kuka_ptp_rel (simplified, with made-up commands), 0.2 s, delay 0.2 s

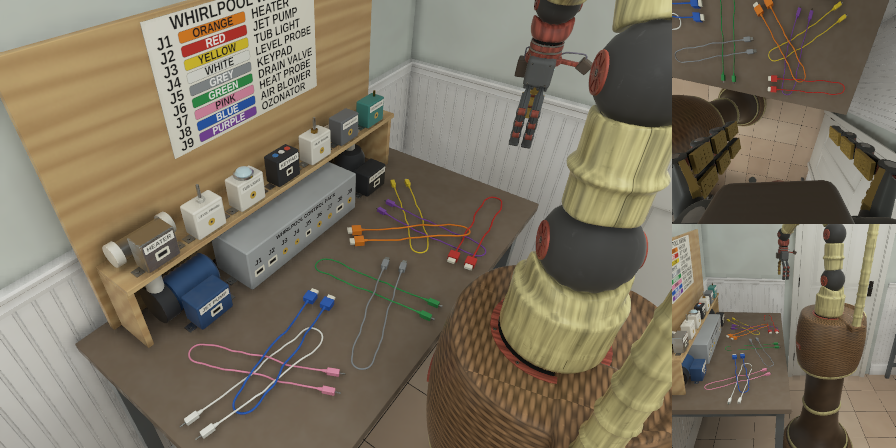R joints 76 7 19 104 0 50 -76, 152 -495 1236, 0 0 -100, 0 -100 0, 132. Torso joints 412. Base. Camera 147 568 1777, 31 -70 -64, -92 -40 -1

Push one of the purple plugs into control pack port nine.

PTP_REL {A1 -0.91, A2 1.03, A3 0.33, A4 -0.61, A5 -0.05, A6 -0.68, A7 1.41}
GRIP(92.0)
